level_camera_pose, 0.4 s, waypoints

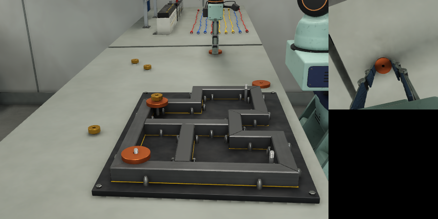R 198 377 1626, -1 100 1, -14 1 -99, 54. Base. Camera 1251, -2 37 93, 100 5 0
R550594656499600501486501401054 B500500500

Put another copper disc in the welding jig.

R546577650499600501487501401045
